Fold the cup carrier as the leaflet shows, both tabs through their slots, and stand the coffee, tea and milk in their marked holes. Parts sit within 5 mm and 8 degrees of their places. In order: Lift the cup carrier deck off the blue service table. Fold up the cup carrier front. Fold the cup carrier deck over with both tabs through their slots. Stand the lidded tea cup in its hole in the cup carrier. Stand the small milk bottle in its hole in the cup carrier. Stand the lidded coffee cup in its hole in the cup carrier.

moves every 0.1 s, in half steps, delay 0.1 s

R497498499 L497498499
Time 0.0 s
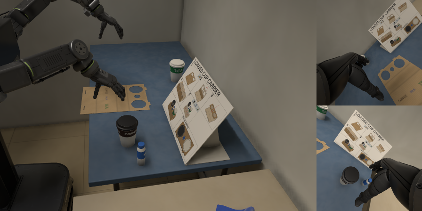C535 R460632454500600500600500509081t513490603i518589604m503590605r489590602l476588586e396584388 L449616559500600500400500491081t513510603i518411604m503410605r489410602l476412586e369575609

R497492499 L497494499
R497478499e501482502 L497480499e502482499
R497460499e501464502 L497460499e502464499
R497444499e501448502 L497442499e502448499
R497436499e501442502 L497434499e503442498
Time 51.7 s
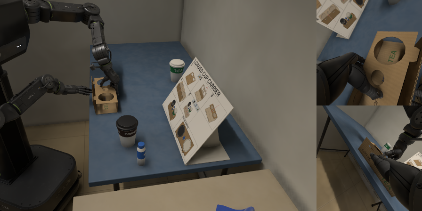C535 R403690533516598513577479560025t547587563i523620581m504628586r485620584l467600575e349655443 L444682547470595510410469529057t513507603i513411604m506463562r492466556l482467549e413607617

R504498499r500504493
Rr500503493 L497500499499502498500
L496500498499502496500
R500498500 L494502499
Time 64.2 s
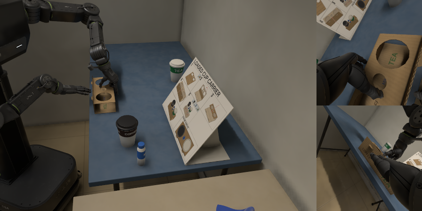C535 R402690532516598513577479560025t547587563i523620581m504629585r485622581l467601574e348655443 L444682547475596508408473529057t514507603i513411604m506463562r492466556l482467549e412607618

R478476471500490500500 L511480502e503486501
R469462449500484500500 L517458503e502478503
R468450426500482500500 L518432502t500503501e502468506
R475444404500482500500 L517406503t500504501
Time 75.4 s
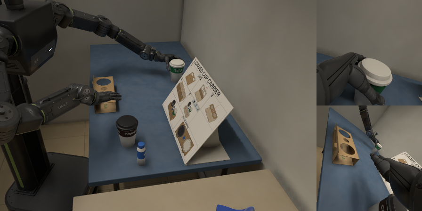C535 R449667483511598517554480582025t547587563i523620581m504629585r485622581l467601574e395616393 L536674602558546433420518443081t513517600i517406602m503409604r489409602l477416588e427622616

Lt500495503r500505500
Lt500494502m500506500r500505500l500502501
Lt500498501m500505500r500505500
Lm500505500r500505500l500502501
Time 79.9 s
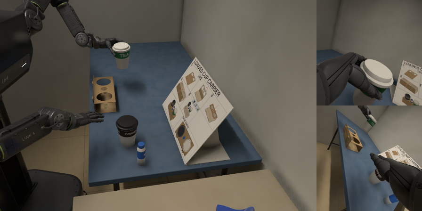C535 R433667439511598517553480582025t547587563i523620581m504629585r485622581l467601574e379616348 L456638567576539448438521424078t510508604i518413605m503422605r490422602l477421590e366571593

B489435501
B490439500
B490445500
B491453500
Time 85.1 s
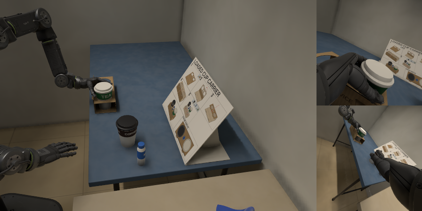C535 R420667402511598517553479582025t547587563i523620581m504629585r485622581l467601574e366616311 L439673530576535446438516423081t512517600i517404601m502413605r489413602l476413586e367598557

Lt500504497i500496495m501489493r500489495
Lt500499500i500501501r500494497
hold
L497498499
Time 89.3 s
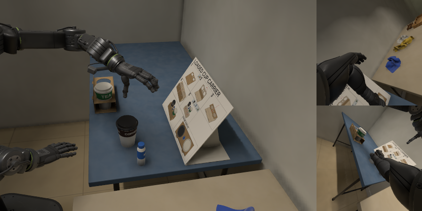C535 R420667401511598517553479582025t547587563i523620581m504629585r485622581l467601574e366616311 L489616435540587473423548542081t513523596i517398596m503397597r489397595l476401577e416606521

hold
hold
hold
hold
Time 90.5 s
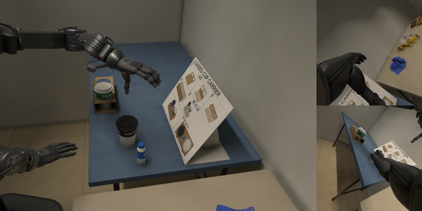C535 R420667402511598517553479582025t547587563i523620581m504629585r485622581l467601574e366616311 L490612434544586476424550542081t513523596i517398596m503397597r489397595l476401577e418605519

L497514499502500503500t500499501i500502501m500501501r500502501l500501501
L496532498504500507500t500494504i500507505m500507505r500508505l501506505
L497562495507502514500t500488507i500512507m500512507r500513507l501510508
L497590495510502519500t500490506i500512507m500513506r500512506l500510508
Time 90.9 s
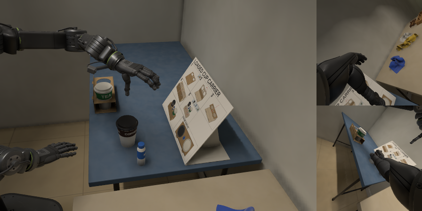C535 R420667402511598517553479582025t547587563i523620581m504629585r485622581l467601574e366616311 L490617434541588477423547543081t512517600i517404601m503404602r490405599l477407582e418606519

L497618492514502524500t500493504i500513505m500513504r500512503l500510506
L497638492516502528500t500494502i500512502m500511501r500510501l500509505e507530474
L496648491518502531500t500491502i500507501m500506501r500505500l500504502
L496650491518502531500t500493501m500499500r500503500l500501501
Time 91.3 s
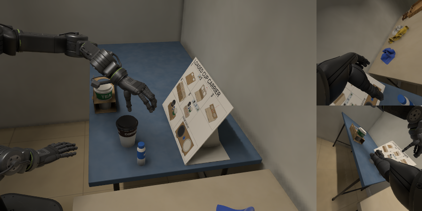C535 R420667402511598517553479582025t547587563i523620581m504629585r485622581l467601574e366616311 L490637433528595484418532547075t512507604i517420605m503418605r490418602l477420590e419611515

L496644491517502529500t500490503i500506501m500505500r500502500
L497630492516502528500t500499500i500501500m500502500
L496604493512502521500t500493501i500502500m500501500
L498574497508502516500t501479500i500508501m500502500
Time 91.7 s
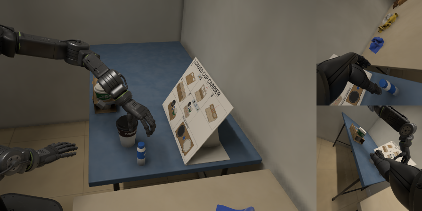C535 R420667401511598517553479582025t547587563i523620581m504629585r485622581l467601574e366616311 L489656432514599492415516550067t513500606i517422606m503420606r490420602l477419589e419615510

L497544499t500504499i500498500m500500499
Lt500503500i500500499m500502500
Lt500511498i500494499m500499500
hold
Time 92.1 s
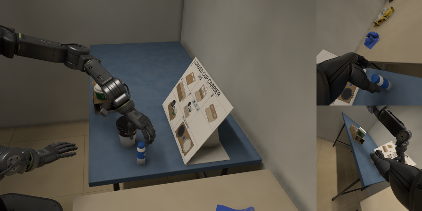C535 R420667401511598517553479582025t547587563i523620581m504629585r485622581l467601574e366616311 L489664432509599494415510551063t513498606i517423606m503421605r490420602l477419589e420618507

hold
hold
L501512502t500498500i500502500m500503500r500503500
L504526502t500495500i500504500m500505500r500505500l500502501
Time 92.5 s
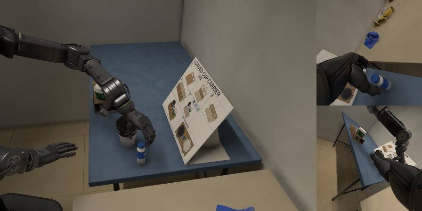C535 R420667401511598517553479582025t547587563i523620581m504629585r485622581l467601574e366616311 L489664432509599494415510551068t513501604i517420606m503420605r490420602l477419589e420618507

L505548504502500499500t500495500m500505500r500505500
L505562504t500495500i500504500m500505500r500505500l500503501e498520482
L502562503t500495500i500504500m500505500r500505500l500504502
L502550503t500495500i500504500m500505500r500505500
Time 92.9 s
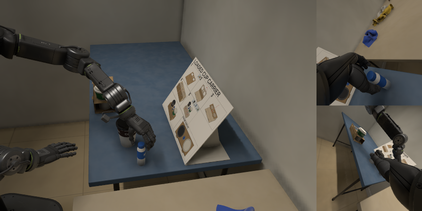C535 R420667401511598517553479582025t547587563i523620581m504629585r485622581l467601574e366616311 L490672432509599495415510551056t513495604i517425606m504427605r490426602l477422591e419620505

L499530503t500496500i500504500m500505500r500505500l500507501
Lt500496500i501504500m500505500r500505500
Lt500496500i501504500m500505500r500505500l500505500
Lt500496500i500504500m500505500r500505500l500504500
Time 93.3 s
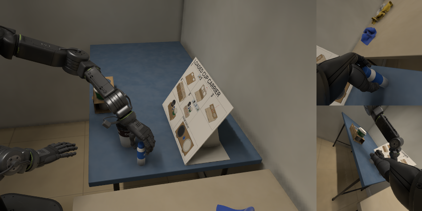C535 R420667401511598517553479582025t547587563i523620581m504629585r485622581l467601574e366616311 L490677432509599495415510551045t513490604i518430606m504433605r490433602l477430592e419622504

L498500501t500496500i500505500m500505500r500505500l500504500
Lt500496500i500505500m500505500r500505500l500504500
Lt500496500i500505500m500505500r500505500l500504500
Lt500496500i500506500m500505500r500505500l500504500
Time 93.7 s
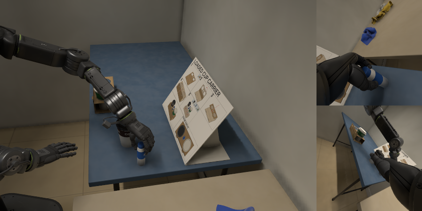C535 R420667401511598517553479582025t547587563i523620581m504629585r485622581l467601574e366616311 L490677432509599495415510551034t513485605i518436606m504440605r490439602l477435592e419623504

Lt500496500i500506500m500505500r500505500l500504500
Lt500496500i500506500m500505500r500505500l500505500
L497496499t500501500i500506500m500500499r500505500l500505500
L497490499t500499500i500502500m500501500r500505500l500505500
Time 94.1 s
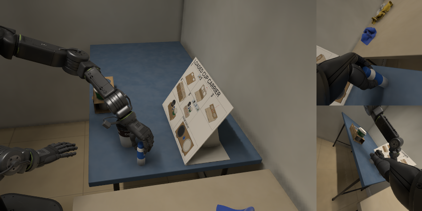C535 R420667401511598517553479582025t547587563i523620581m504629585r485622581l467601574e366616311 L490677432509599495415510551027t513483605i518443606m504444606r490446602l477440592e419623504

L498478501t500487497i500506498m500504499l500507500
L498450501t502475493i499510497m500507498
L498422501
L497390499i499512496m500508497r500501500l500502500
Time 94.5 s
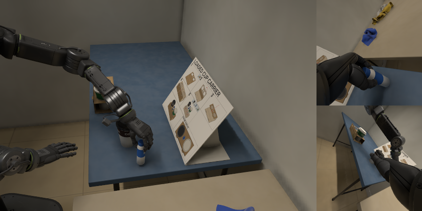C535 R420667401511598517553479582025t547587563i523620581m504629585r485622581l467601574e366616311 L490673432509599495415511551024t513481604i518444606m503444606r490450602l477448592e419622504

L497366502t502476492i500514495m500510496e517440515
L494354506t502474491i500516495e515434519
L489356517500498500500t503471489i499517494m501511496e509434525
L475378543500494500500e495448544
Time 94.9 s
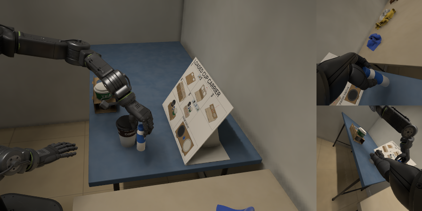C535 R420667401511598517553479582025t547587563i523620581m504629585r485622581l467601574e366616311 L490653433510599495415511551023t513480604i518444605m502444605r490450602l476449592e421614507

L463406570499490498500e478462568
L446442603499488498500e456474594
L435468627499484496500e434482613
L426486642501482497500
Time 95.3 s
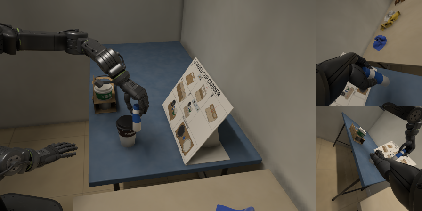C535 R420667401511598517553479582025t547587563i523620581m504629585r485622581l467601574e366616311 L485639444511599495412512546023t513480604i517443605m503444606r490451602l476449592e419607517

L423496649501482497500
L422498650501482497500
L420500651501482497500
L420500651499482496500
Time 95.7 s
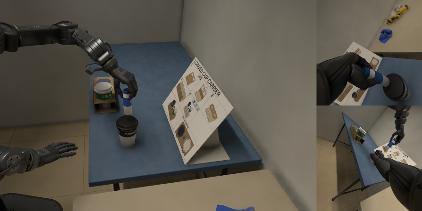C535 R420667402511598517553479582025t547587563i523620581m504629585r485622581l467601574e366616311 L472638469515599496408515536023t513480604i517443605m503444606r490451602l476449592e400603541

L420500651499482496500
L420500651501480497500
L420500651501480497500
L420498651501480497500t502472489
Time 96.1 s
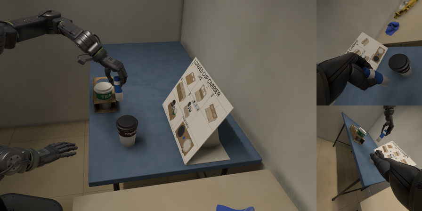C535 R420667402511598517553479582025t547587563i523620581m504629585r485622581l467601574e366616311 L462638490517598497406518528023t513480604i517443605m503444606r490451602l476449592e383598552

L420498651501482497500e350430530
L420498651499482496500
L422498650499482496500
L422498650501480494500t501475492i500516495
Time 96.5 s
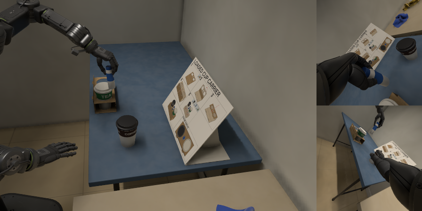C535 R420667402511598517553479582025t547587563i523620581m504629585r485622581l467601574e366616311 L451638514520598499404520519023t513480604i517443605m503444606r490451602l476449592e359587558

L423502644501480494500t500480494i500513496m501509496
L430516630501482497500e413456481
L441538611501486497500t501478493i499513496m501510496
L458566581501490497500t502475492i499514496
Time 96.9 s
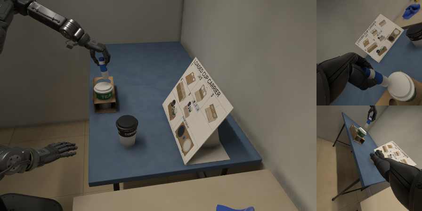C535 R420667402511598517553479582025t547587563i523620581m504629585r485622581l467601574e366616311 L440639536522597501403522509024t512480604i518444605m503444605r490451602l476449592e340577556

L472586552t502472490i499516495m500511496
L484586527500496500500t502471489i499517494
L492570510
L494544502
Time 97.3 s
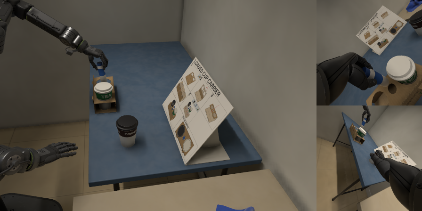C535 R420667402511598517553480582025t547587563i523620581m504629585r485622581l467601574e366616311 L436652545524597501403523505023t512480604i518444605m502444605r490451602l476449592e337580556

hold
hold
hold
hold
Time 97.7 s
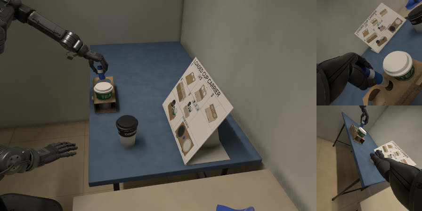C535 R420667402511598517553479582025t547587563i523620581m504629585r485622581l467601574e366616311 L435656546523597502403523505023t512480604i518444605m502444605r490451602l476449592e338584557

hold
Lt504472489m502512495
hold
L498496497
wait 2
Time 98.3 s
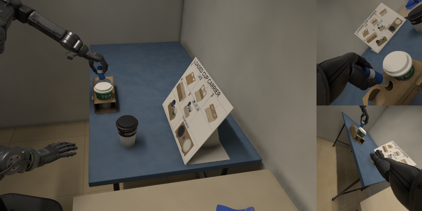C535 R420667402511598517553480582025t547587563i523620581m504629585r485622581l467601574e366616311 L435656545523597502403523505023t513480604i518444605m504444605r490451602l476449592e338584557

L499498498
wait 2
L496506498504498499500
L495514496508496497500
L495524496509496496500
L495526496509496496500
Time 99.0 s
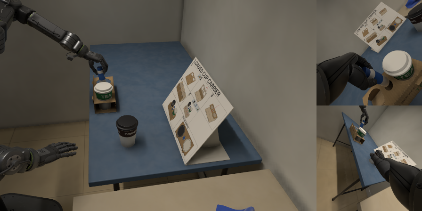C535 R420667402511598517553480582025t547587563i523620581m504629585r485622581l467601574e366616311 L435657545524597504403523504023t513480604i518444605m504444605r490451602l476449592e336587557

L495524496
L493520497
L497514499502500506500
L503508501499500513500
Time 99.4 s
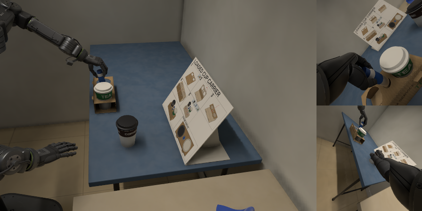C535 R420667402511598517553480582025t547587563i523620581m504629585r485622581l467601574e366616311 L435661545525597508403524504023t513480604i518444605m504444605r490451602l476449592e336591557

L511506502497500521500
L517506501495500525500
L517506501495500522500
L514506500497500517500
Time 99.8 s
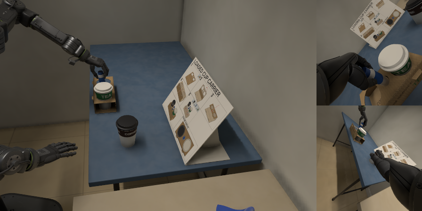C535 R420667402511598517553479582025t547587563i523620581m504629585r485622581l467601574e366616311 L436663546516599507401516504023t513480604i518444605m504444605r490451602l476449592e342587558

L509502499498500511500
hold
hold
hold
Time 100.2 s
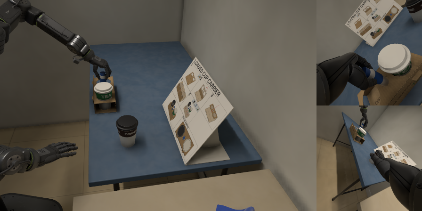C535 R420667402511598517553480582025t547587563i523620581m504629585r485622581l467601574e366616311 L438664546508600505400508504023t513480604i518444605m504444605r490451602l476449592e347586558

hold
hold
L497508499
L497518499
L499538498
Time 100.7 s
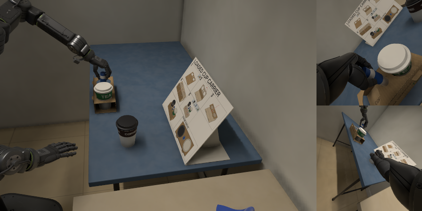C535 R420667402511598517553480582025t547587563i523620581m504629585r485622581l467601574e366616311 L438664546508600505400507504023t513480604i518444605m504444605r490451602l476449592e347586558

L499552498
L501556497
L499552498
L499538498
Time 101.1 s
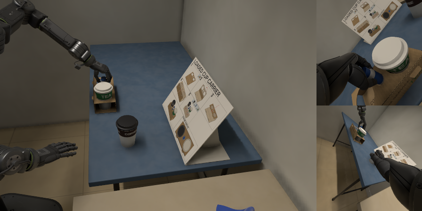C535 R420667402511598517553480582025t547587563i523620581m504629585r485622581l467601574e366616311 L438672546508600505400507503023t513480604i518444605m504444605r490451602l476449592e350588558

L497524499
hold
hold
Lt504472490m500512495
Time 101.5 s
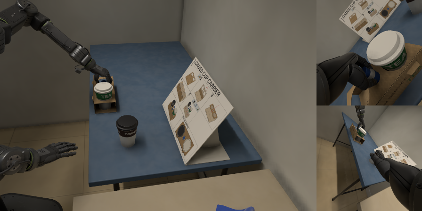C535 R420667402511598517553479582025t547587563i523620581m504629585r485622581l467601574e366616311 L438676546508600505400508504023t513480604i518444605m504444605r490451602l476449592e353590558

hold
hold
L499496498t501485496i499509498m500506498
L499490498t499500500i500500501m501500500
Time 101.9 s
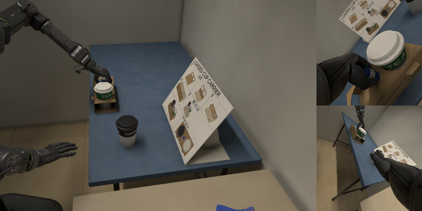C535 R420667402511598517553479582025t547587563i523620581m504629585r485622581l467601574e366616311 L438676546508600505400508504023t514480604i518444605m503444605r490451602l476449592e353590558

L499476498t499501500i500499500m501499500r500499500l500499500
L499458498t500501500i500499500m500498500r500498500l500498500
L496434498t500501500i500498500m500498500r500497500l500497500
L498412497t500502500i500497500m500497500r500496500l500496500e465472497
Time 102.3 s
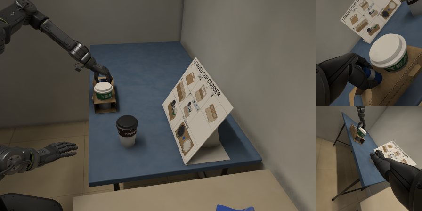C535 R420667402511598517553480582025t547587563i523620581m504629585r485622581l467601574e366616311 L438673546508600505400507503028t513483605i518442606m504442605r490449602l476448592e351589558

L496398498t500506500i500492500m500493500r500491500l500489500
L499394498t500510500i500488499m500488500r500481500l499483500
L499408498t500514500i500485499m500484500r500482501l499480499
L498430497t500513500i500486500m500486500r500482500l500485498
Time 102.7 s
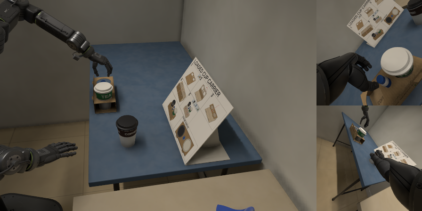C535 R420667402511598517553479582025t547587563i523620581m504629585r485622581l467601574e366616311 L438658546508600505400508503046t513490605i518431606m504432606r490434603l476433592e346584558

L497456499i500491500r500489499l502493498
Ll501495498
L497490499
Lr500499500l500498499
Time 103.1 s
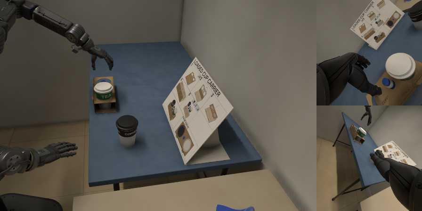C535 R420667402511598517553480582025t547587563i523620581m504629585r485622581l467601574e366616311 L438651546508600505400507504068t513501605i518420606m504421606r490420602l476419589e343582557

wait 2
L499498496
L506500487l500501500
L517500467498500501500e528506503
L532502440498498501500l501501501e547506505
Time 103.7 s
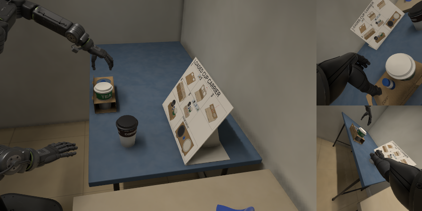C535 R420667402511598517553479582025t547587563i523620581m504629585r485622581l467601574e366616311 L438651545508600505400507504068t513501605i518420606m504421606r490420602l477420589e344582557

L549506410496496501500e571510506
L560508381493492497500e593520503
L568506352486486490500l500499500e607536499
L571500328475480480500e613556493
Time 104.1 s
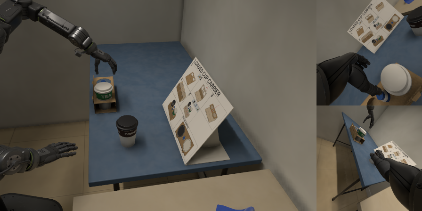C535 R420667402511598517553480582025t547587563i523620581m504629585r485622581l467601574e366616311 L445651533507600503400507502068t513501605i518420606m504421606r490420602l477420590e353583558

L570490312463472469500
Re501500502 L564474307447466460500e604590479
L553456312432460451500e589602472
L542438331415456448500e569612466
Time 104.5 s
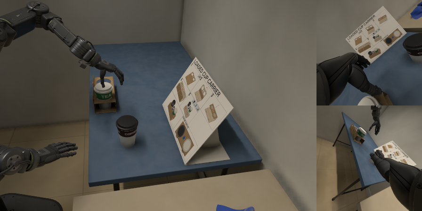C535 R420667402511598517553480582025t547587563i523620581m504629585r485622581l467601574e366616311 L456651505519598489402518487068t513501605i518420606m504420606r490420602l477420590e370593556

L528422361408452448500e548618464
L517416395405454450500e529612464
L507418431411456456500e516600466
L501428458424464464500e505582471
